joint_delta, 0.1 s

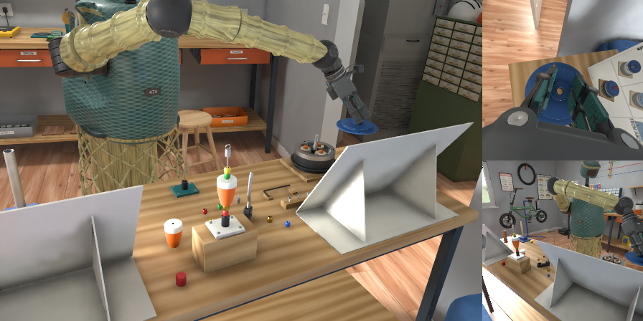R joints 113 -10 71 79 93 42 41, 724 476 189, 36 50 -79, 81 -59 0, 31. Torso joints 555. Camera 1502 -578 613, -72 54 -44, 58 81 5

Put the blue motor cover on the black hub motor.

R565516458592440518724469
